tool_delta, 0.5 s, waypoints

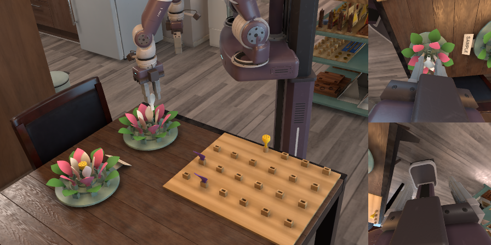R -70 660 1636, 0 100 0, 1 0 100, 94. L -161 680 1234, 2 100 -1, -84 1 -54, 30. Base. Camera 872, -4 54 84, 100 7 0

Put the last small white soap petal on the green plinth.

R500500500500500500500 L488503514500499499470 B500500500
